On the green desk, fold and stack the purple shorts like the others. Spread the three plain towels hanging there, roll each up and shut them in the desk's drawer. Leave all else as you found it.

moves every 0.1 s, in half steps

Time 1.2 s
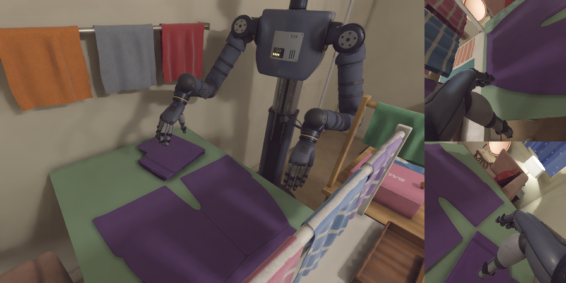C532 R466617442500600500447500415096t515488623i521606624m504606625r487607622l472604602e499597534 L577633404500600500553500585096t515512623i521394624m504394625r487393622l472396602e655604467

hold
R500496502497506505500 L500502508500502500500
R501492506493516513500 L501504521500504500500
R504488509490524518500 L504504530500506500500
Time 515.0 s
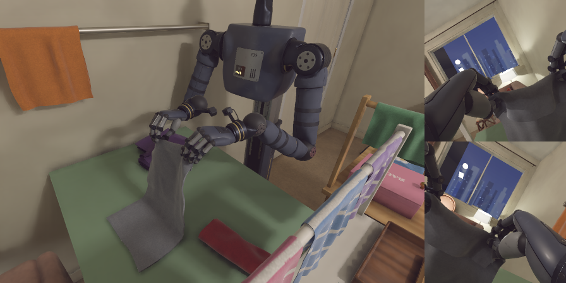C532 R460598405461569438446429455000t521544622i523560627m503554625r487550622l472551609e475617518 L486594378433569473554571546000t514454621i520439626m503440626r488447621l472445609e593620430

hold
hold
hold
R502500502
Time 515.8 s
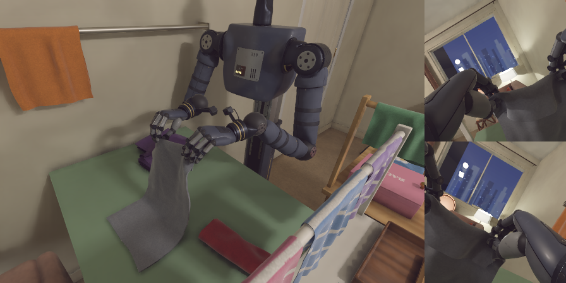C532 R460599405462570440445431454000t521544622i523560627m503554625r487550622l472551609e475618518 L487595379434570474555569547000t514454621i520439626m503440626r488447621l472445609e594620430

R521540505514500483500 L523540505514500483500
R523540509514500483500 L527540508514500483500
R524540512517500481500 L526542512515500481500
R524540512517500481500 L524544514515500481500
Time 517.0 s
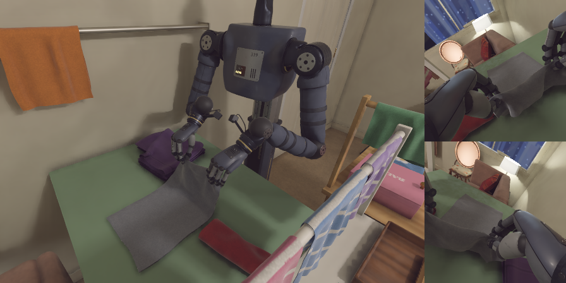C532 R479627418504596474424486437000t520543623i521560627m503554624r487550622l472551609e480619518 L507626392475597508576514564000t514455622i520440625m503440626r488447621l472445609e603620431

R524532522519500478500e489496495 L528542523519500478500
R520528519517500481500e500500498 L522538519517502481500
R521526517515500481500 L521534517515502481500t505481491
R519526515515500481500 L521532515515500481500
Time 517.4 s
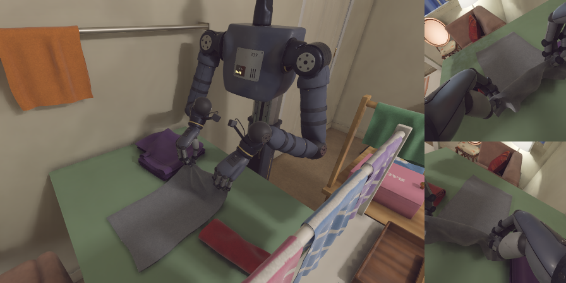C532 R485634423520597487423507436000t520543623i521559626m503554624r487550622l472551609e480619518 L513635397491597522577493564001t514456622i520440625m503440626r488447621l472445609e604619431

R517524514516500483500e497498495 L519530515514500483500
R515522514514500483500e481494494 L515528514514500483500
R512520511514500483500e483494494 L512526511514500483500
R512518511514500483500 L510524510514500483500
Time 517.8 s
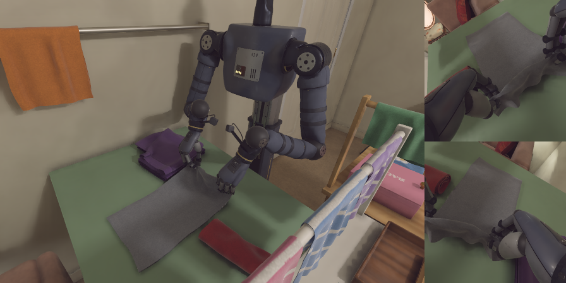C532 R489639426532595497425524438000t520543623i521559626m503554624r487550622l472551609e478618517 L517642400503595532575476562001t513456622i520440625m503440626r488447621l472445609e602619430

R509512506511498488500 L507516506509500488500
R503504503
Li500516494
hold
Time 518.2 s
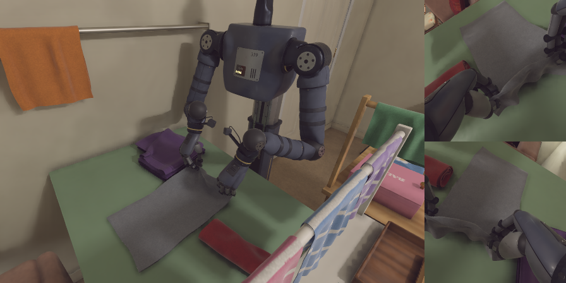C532 R490641427537593502427531439000t520543623i521559626m503554624r487550622l472551609e478618516 L518644401509593536573470561001t514456622i521441625m503441626r488447621l472445609e601619429

hold
Lt504480490
hold
L502498502
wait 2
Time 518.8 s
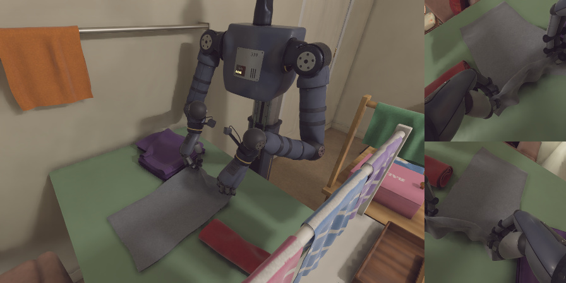C532 R490641427537593502427531439000t520543623i521559626m503554624r487550622l472551609e478618516 L518643401508593536573470561001t514456622i521441625m503441626r488447621l472445609e601619429

hold
R497508497503502495500 L495508495505500495500
R493518494506502491500 L492516492508500492500
R492522492508500492500e490496491 L490518491508500492500
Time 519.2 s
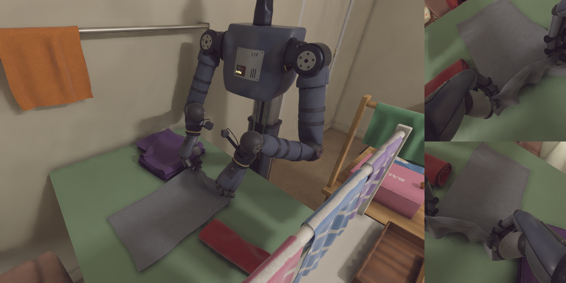C532 R489643426541591505428536440000t520543623i521559626m503554624r487550622l472551609e478618515 L517646400512591539572464560001t514456622i521441625m503441626r488447621l472445609e599619427

R491522494508500492500e481494492 L492518492508500492500
R493522496508500492500e481494494 L493518494508500492500
R493520496506500491500e483494494 L495518495506500491500
R495520497504500493500e488496497 L497518495504500493500
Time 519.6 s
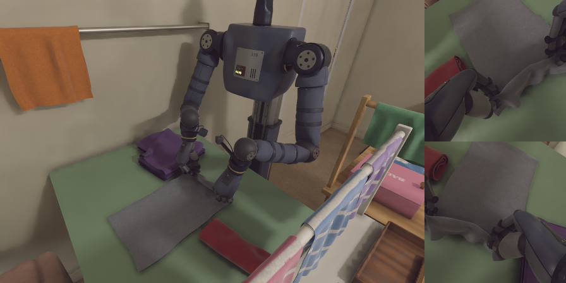C532 R488648425547588510431543442000t520542623i521559626m503554624r487550622l472551609e474617513 L516650399518588544569456558001t514456622i521441625m503441626r488447621l472445609e594619425

R496522499503500497500 L497518495503500497500
R496522499502500498500 L497518497502500498500
R496520499502500498500 L498516498
R498520500 L498516498500500498500
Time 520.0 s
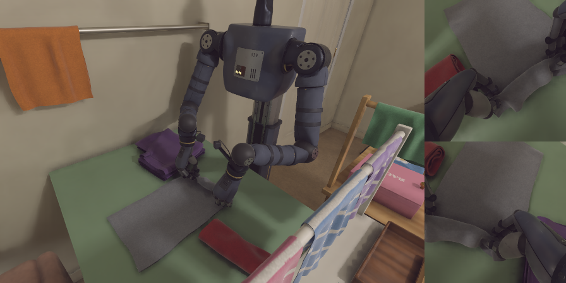C532 R487653425548587511432546443000t520542623i521559626m503554624r487550622l472551609e474617513 L516653398520587546568455557001t514456622i521441625m503441626r488447621l472445609e593619424

R498520500500500498500 L498516498501500496500
R498514500 L498510500
hold
hold
hold
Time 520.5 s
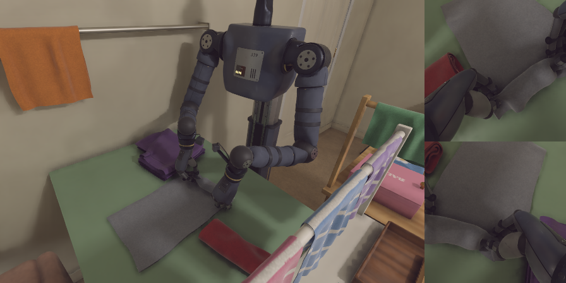C532 R487655425549586512432546443000t520542623i521559626m503554624r487550622l472551609e474617513 L515655398521586546568453557001t514456622i521441625m503441626r488447621l472445609e592619424

hold
hold
R502500500
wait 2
L502500500502500500500
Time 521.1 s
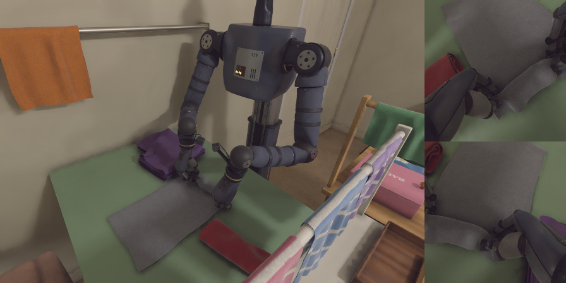C532 R487655425549586512432546443000t520542623i521559626m503554624r487550622l472551609e475617513 L515655398521586546568453557001t514456622i521441625m503441626r488447621l472445609e592619424

hold
L500500500
hold
R502498502 L502498502
R510494510 L510492509
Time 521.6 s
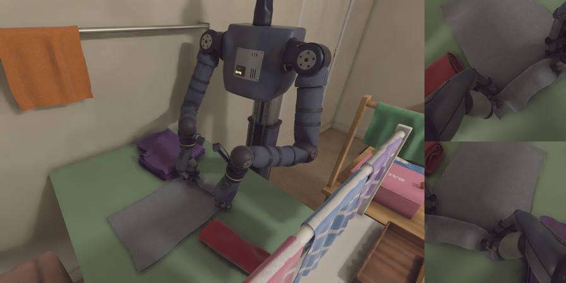C532 R488655426549586512432546443000t520542623i521559626m503554624r487550622l472551609e475617514 L516655399521586547568453556001t514456622i521441625m503441626r488447621l472445609e592619424

R517490516 L519488515
R523490517 L520490519
R522494519 L522494519
R524502520 L524500520498500502500
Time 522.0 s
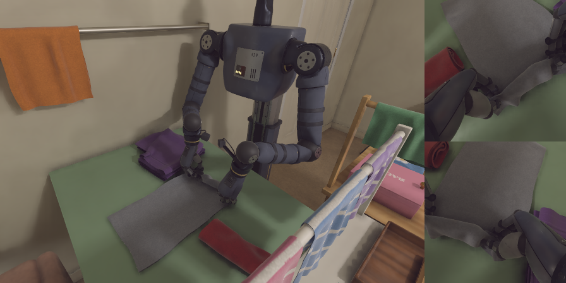C532 R492653430549586511432546443000t520542623i521559626m503554624r487550622l472551609e476618517 L521653403520586546568454557001t514456622i521441625m503441626r488447621l472445609e597619427

R524504520500500502500 L524502520
R524506520497500503500 L522506519497500503500
R522508519497500503500 L523508517497500503500
R519508517497500505500 L521508517497500503500
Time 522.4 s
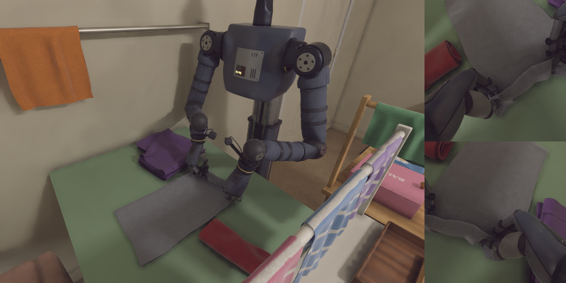C532 R497655434546588510431543442000t520542623i521559626m503554624r487550622l472551609e479619521 L526655407518588544569457558001t514456622i521441625m503441626r488447621l472445609e604619432

R515506514495500505500 L515506514494500507500
R516506512495500505500 L514506511494500507500
R512506511494500507500 L512506511495500505500
R505504505 L507504506497500503500
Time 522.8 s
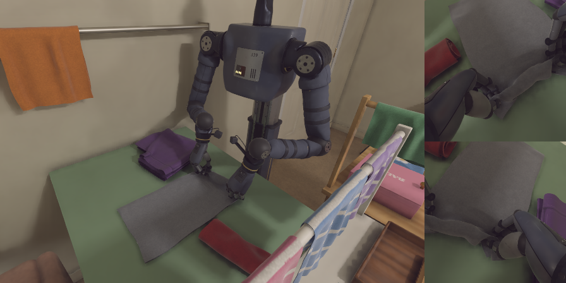C532 R500656436542590506429537441000t520542623i521559626m503554624r487550622l472551609e481620526 L528656409514590541571462560001t514456622i521441625m503441626r488447621l472445609e611619436

hold
hold
hold
R503500503500500502500t499521490i499482493m501495498r500501500l500501500 L502498500498500502500t504482492i499515495m501509497
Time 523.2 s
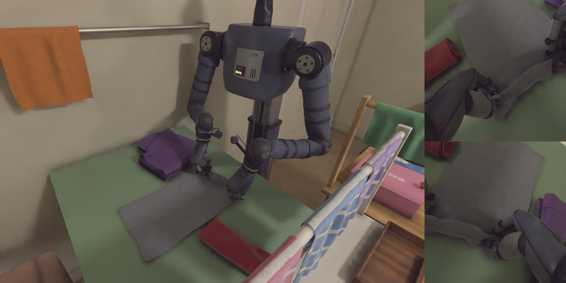C532 R500656436542591506429537441000t520542623i521559626m504554624r487550622l472551609e481620526 L528656409513590540571463560001t514456622i521441625m503441626r488447621l472445609e611619436

R507498504497500503500t497510496i499489496m501499499r500505500l500505500 L503498503497500503500t502494497i499508497m501504498r500496500l500496500
R507498506497500503500t496495500i499499498m500506500r501508500l500510500 L505498505497500503500t501507501i499500499m501499499r500492500l500493500
R505496505497500503500t495492501i499500499m500505501r500508500l500508500 L503496505497500503500t501510502i500498500m501498499r500492500l500493500
R503496503497500503500t495485501i500506499m500511501r500509500l500509500 L503496503497500503500t501516502i500493500m500493499r500491500l501492500
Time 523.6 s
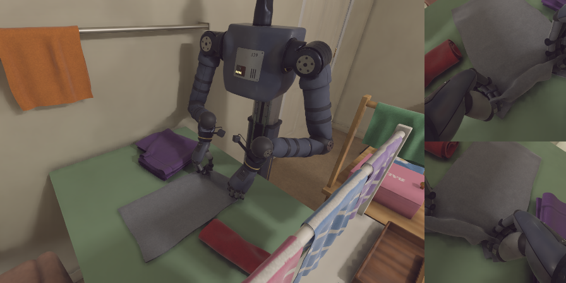C532 R501655437540592504428534440008t516536624i521559625m504559625r487558621l472560609e482620528 L529655410511592538572466561010t515464623i521440625m504439625r488439621l472438609e613618438

R503496503497500503500t497489501i500505500m500507501 L503496503497500503500t501511502m500495500r500495500
R505498505t499490500i500508500m500508500r500510500l500509500 L503496503t500509500i500493500m500494500r500493500l500492500
R507498506498500502500t500497500i500503500m500503500r500506500l500505500 L503498503500500502500t500503500l500495500
R505496503t501495500i500506500m500505500r500508500l500508500 L503498505500500502500t500504500i500495500m500495500r500494500l500494500
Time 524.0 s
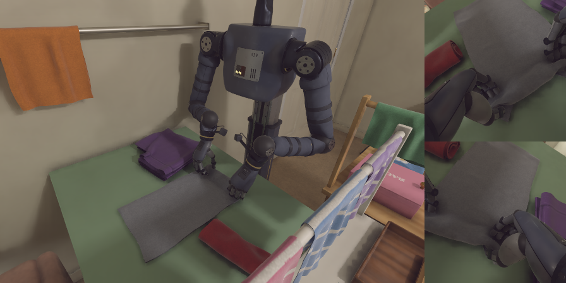C532 R502655438538592502427531439027t514526624i521567625m504568625r487568621l472569609e482620529 L530655410509592537573468561028t515475624i521432625m504432625r488432621l473430609e615618439

R503496503498500502500t501497500i500504500m500503500r500504500l500504500 L503496505498500502500l500496500
R503496503t500494500i500506500m500506500r500506500l500506500 L503496503498500502500t500505500i500495500m500495500r500495500l500494500
R503496503500500502500t500497500m500503500r500503500 L503496503l500496500
R503494503500500502500t500494500i500505500m500506500r500505500l500506500 L503496503500500502500t500506500i500495500m500494500r500494500l500495500
